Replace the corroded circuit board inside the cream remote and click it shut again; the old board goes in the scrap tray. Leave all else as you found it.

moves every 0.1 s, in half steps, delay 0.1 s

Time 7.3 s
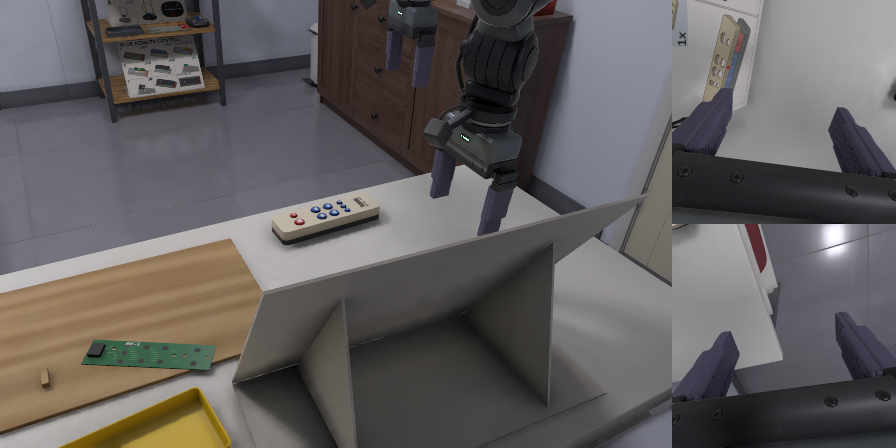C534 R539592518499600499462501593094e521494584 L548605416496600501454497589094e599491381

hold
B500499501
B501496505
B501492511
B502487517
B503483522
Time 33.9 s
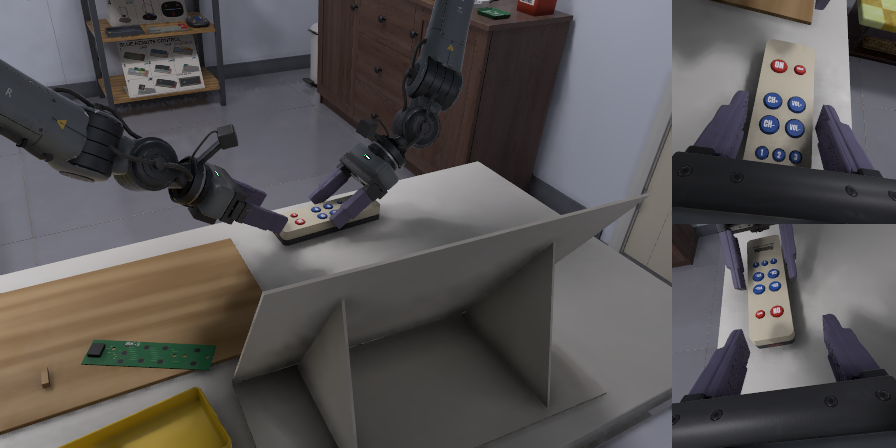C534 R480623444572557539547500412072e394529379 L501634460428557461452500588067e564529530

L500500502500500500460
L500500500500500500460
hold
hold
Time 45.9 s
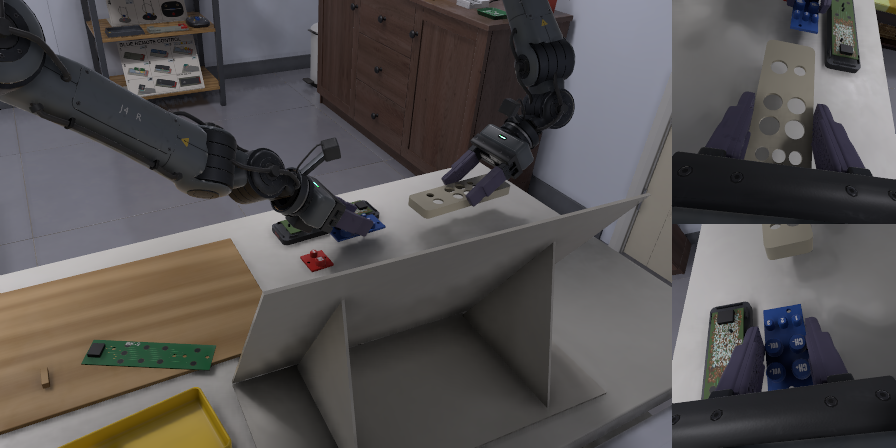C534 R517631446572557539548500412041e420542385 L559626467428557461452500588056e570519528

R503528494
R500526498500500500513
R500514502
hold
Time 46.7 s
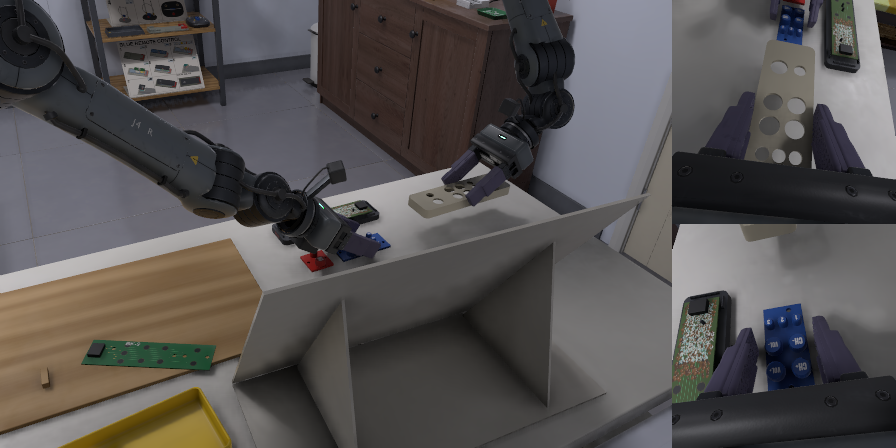C534 R518637445572557539548500412054e422544388 L559626467428557461452500588056e570519528

hold
R500480500
R500460502498500500504
R492454511497500504500
R482458530497500506500
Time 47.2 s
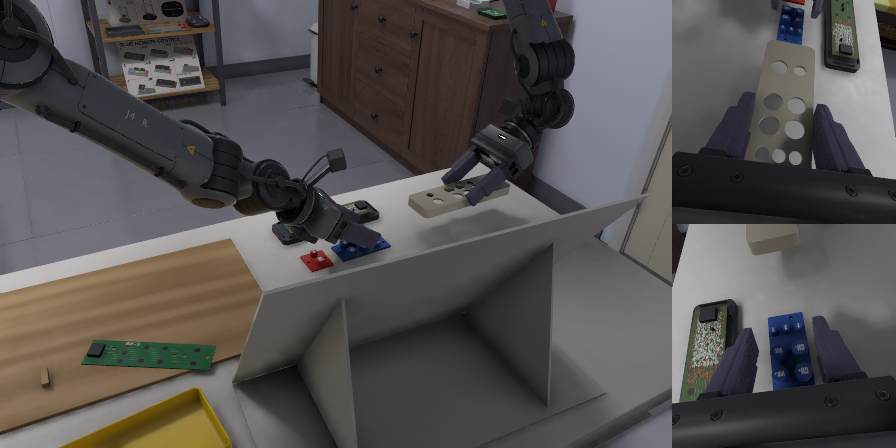C534 R517630446571559539548500412058e420541384 L559626466428557461452500588056e570519528

R466472556497500508500
R451492574494500511500
R456510568494500511500
R468520554495500509500
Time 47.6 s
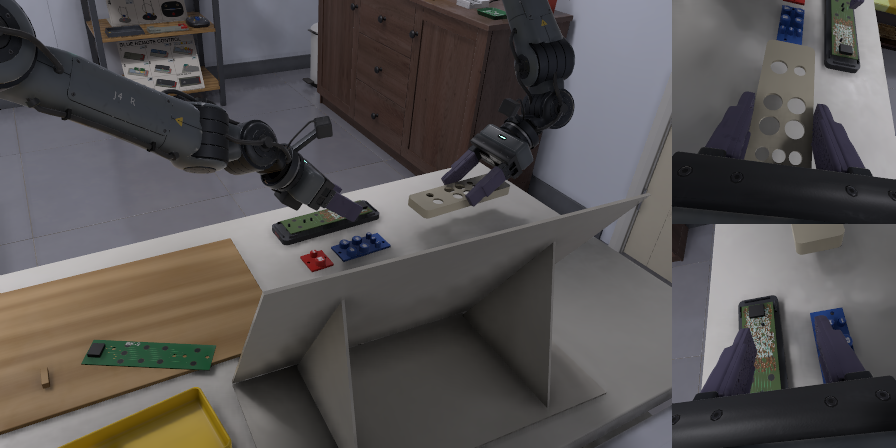C534 R509626458567564537548500412058e417542385 L559626467428557461452500588056e570519528

R484514528
R495504509
hold
hold
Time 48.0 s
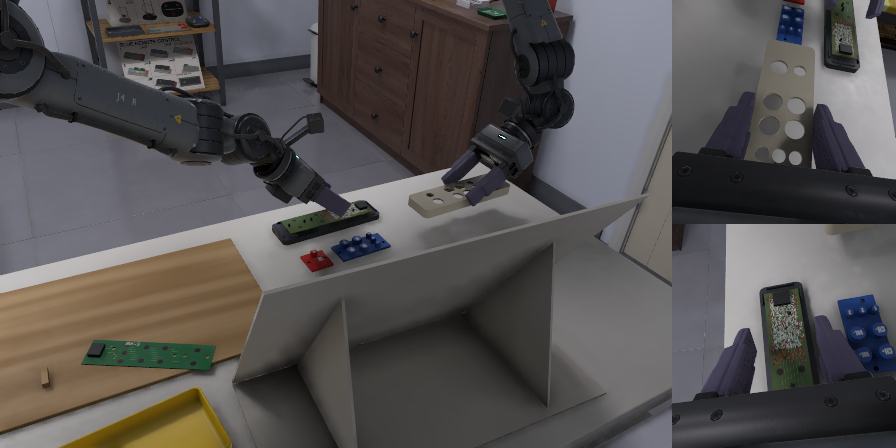C534 R506629463565567535548500412058e417545388 L559626466428557461452500588056e570519528

R508512503500502500500
R513522506
R509524507
R504518503
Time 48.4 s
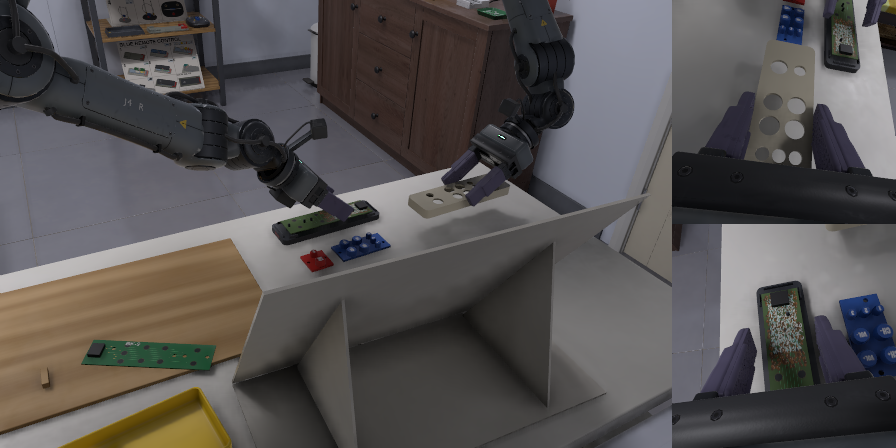C534 R508632464566567535547500412058e418546390 L559626467428557461452500588056e570519528

R498510500
hold
hold
R502500498500500500496
hold
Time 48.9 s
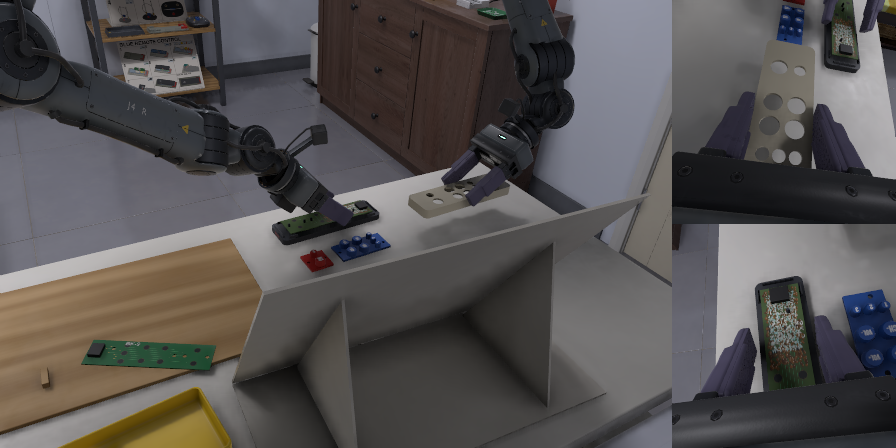C534 R507634464566567535547500412058e419547391 L559626467428557461452500588056e570519528

hold
hold
R500500502500500500496
hold
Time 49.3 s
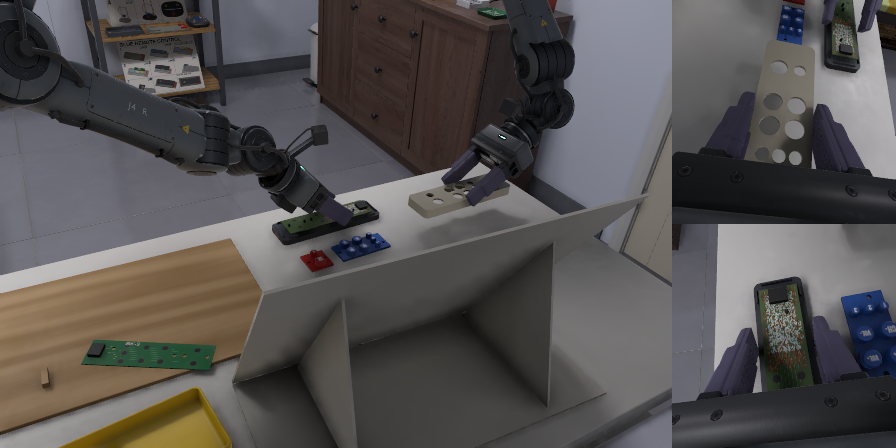C534 R508634464566567535547500412050e419547391 L559626467428557461452500588056e570519528

R500500500500500500496
hold
R500500500500500500496
R500500500
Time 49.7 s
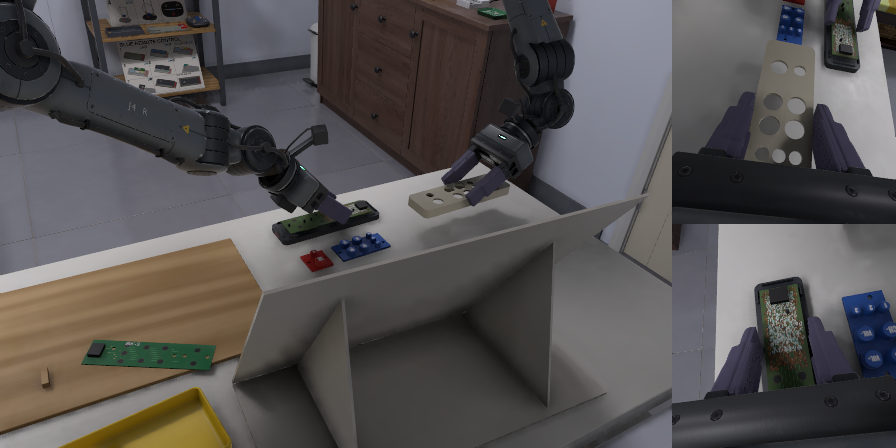C534 R508634464566567535547500412042e419547391 L559626467428557461452500588056e570519528

R500500500500500500496
hold
R500500500500500500496
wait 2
R500488500e503494490
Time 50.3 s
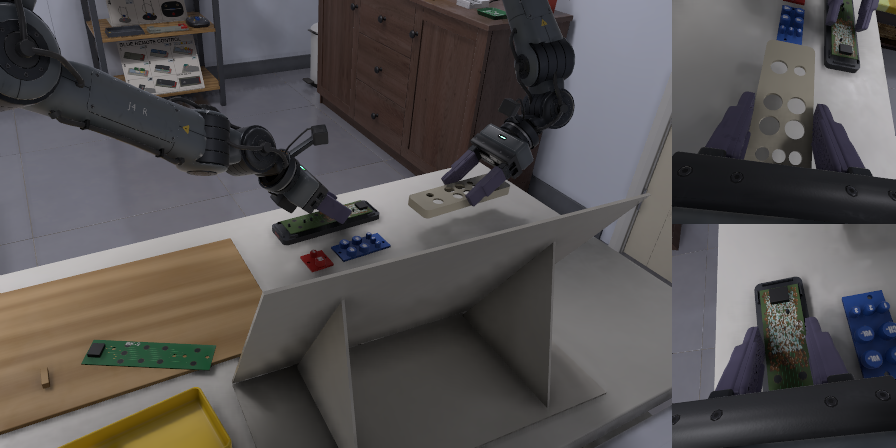C534 R508634464566567535547500412041e419547391 L559626467428557461452500588056e570519528

R500474500
R500468498
R497470495
R486472482
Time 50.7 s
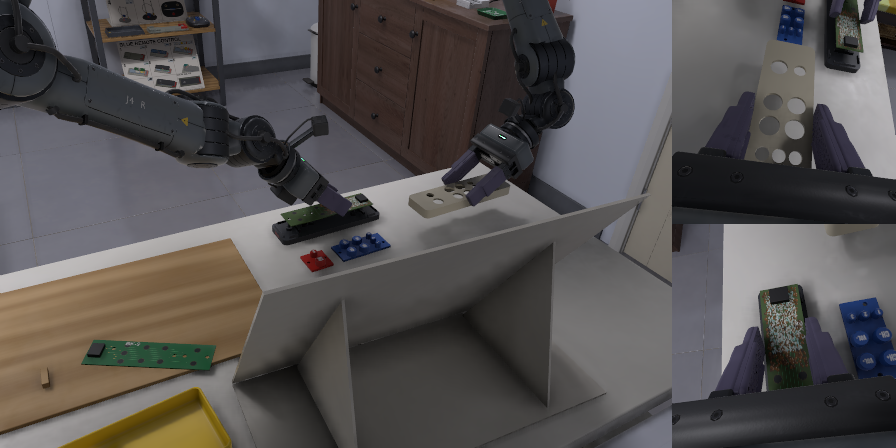C534 R508629464566567534547500412041e418545388 L559626467428557461452500588056e570519529

R475474464
R460482440
R452492426502502500500
R447498420
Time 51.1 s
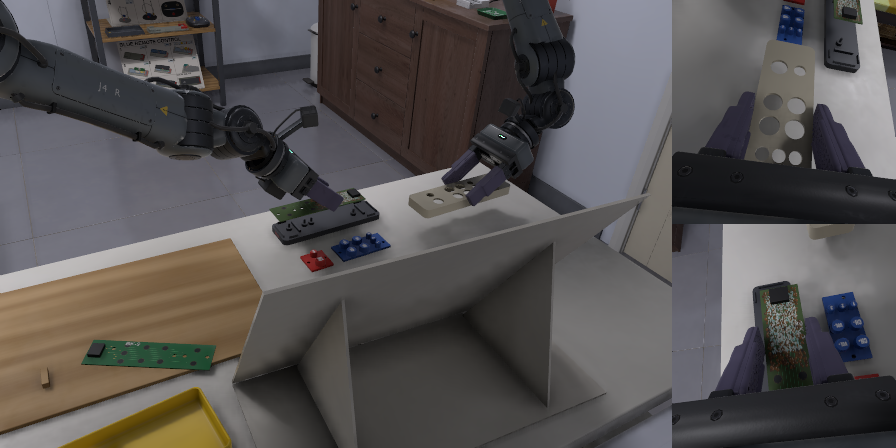C534 R502624456566567534547500412041e412539382 L559626467428557461452500588056e570519529

R445500417
R443500417
R443500417500502500500
R443500417
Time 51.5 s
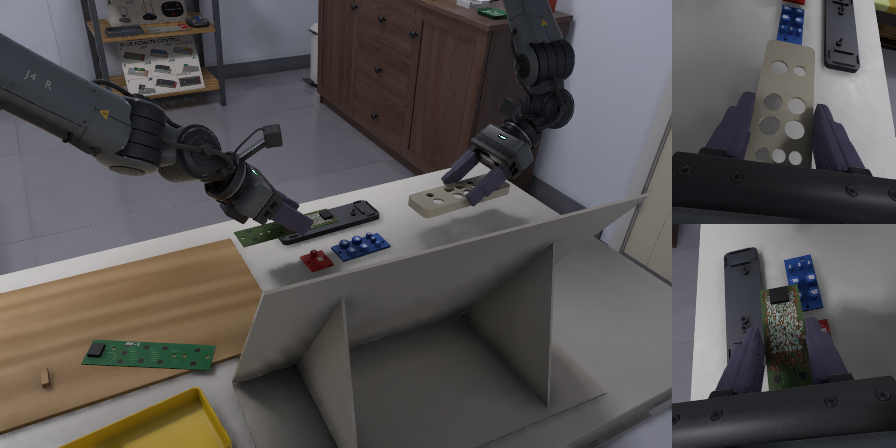C534 R488624435566567534546500411041e397525375 L559626467428557461452500588056e570519529

R444500415
R446500415
R446502415500502500500
R444502415
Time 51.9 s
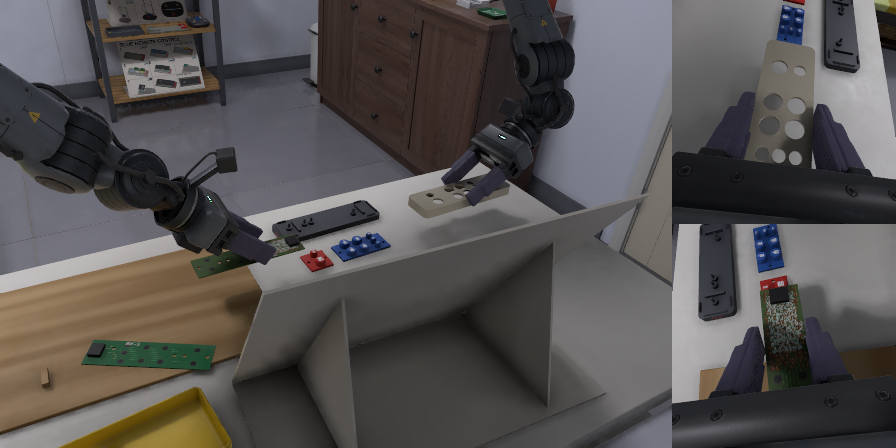C534 R476624416566567534545500411041e388515372 L559626467428557461452500588056e570519529

R443500417
R446498415498502500500e480464495
R446500415
R446502415
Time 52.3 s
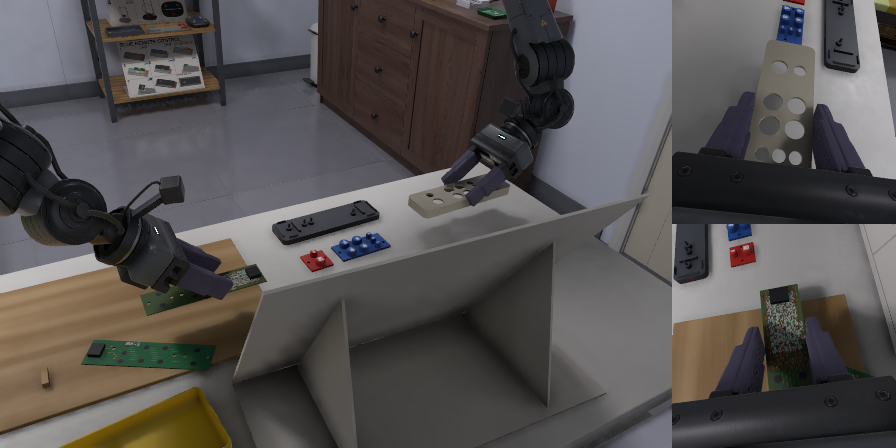C534 R463623397567567532544500410041e383507371 L559626467428557461452500588056e570519528

R446502415
R450500414500502500500
R454500411
R465500408
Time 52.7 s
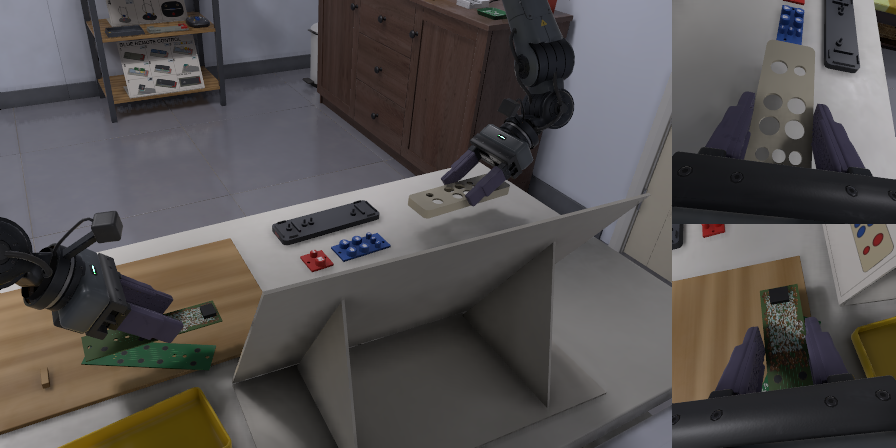C534 R451624378567567532543500410041e380504372 L559626467428557461452500588056e570519528

R480500404
R506500404500502500500
R526502407
R532510420
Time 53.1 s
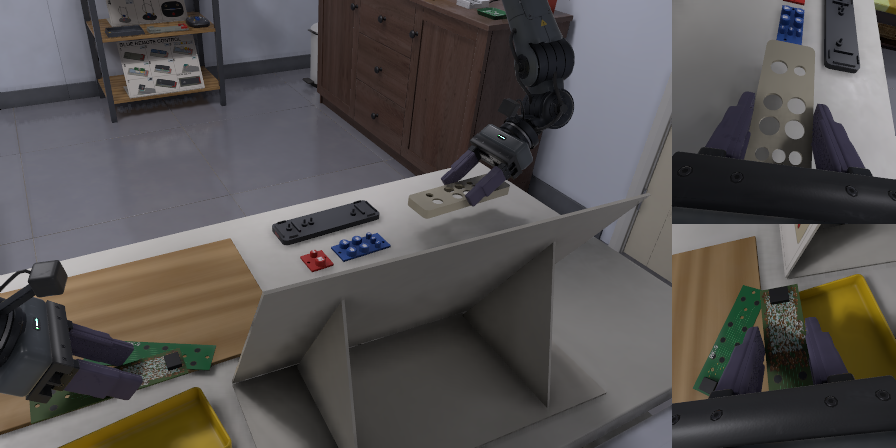C534 R448623359567567531542500409041e383506371 L559626467428557461452500588056e570519528

R529516440
R519512468
R505504491
hold
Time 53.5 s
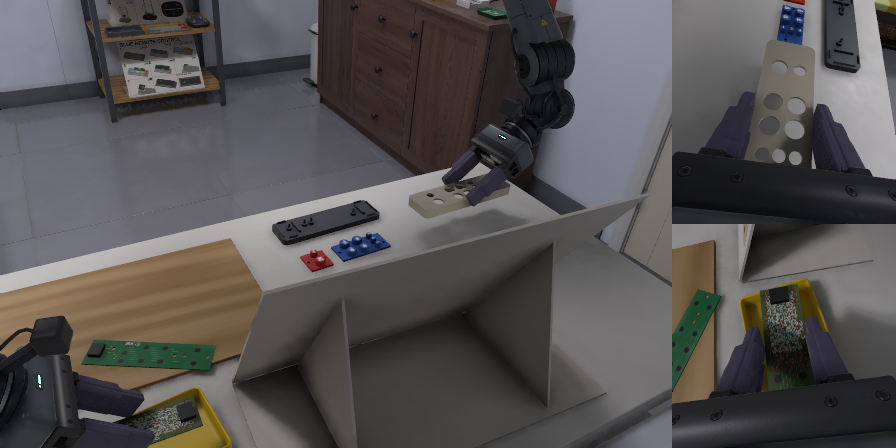C534 R454626345567567531542500409041e392512370 L559626467428557461452500588056e570519528

hold
R498518500
R496534497
R498536500
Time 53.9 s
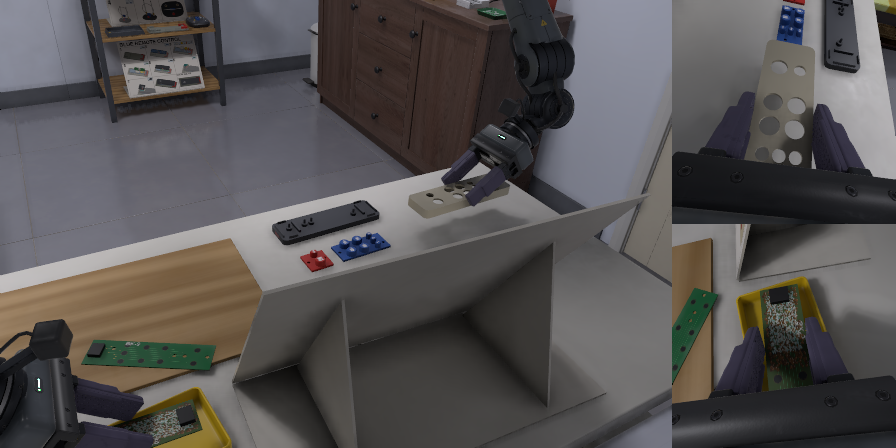C534 R454628345567567531542500409041e394516371 L559626466428557461452500588056e570519528

R498530500
R498528500
R500524500500500500510
R500514500500500500508
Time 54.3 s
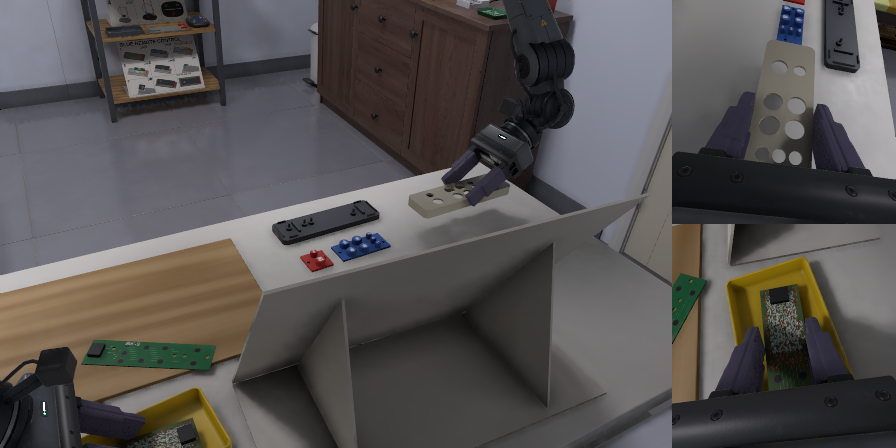C534 R454634345567567531542500409041e397521372 L559626467428557461452500588056e570519528

hold
hold
R500500500
hold
